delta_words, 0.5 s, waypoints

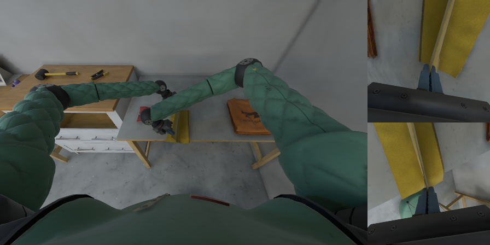R -72 671 415, 53 85 4, 85 -52 -8, 2. L -41 673 654, 54 84 0, -84 53 9, 2. Base. Head 0 53. Camera 1552, 0 80 60, 100 0 0

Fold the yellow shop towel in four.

R right 57 up 38 near 5 tipaway 1 tipleft 14 close 2 L right 58 up 38 near 3 tipaway 2 tipleft 15 close 2 B500500500 E500500
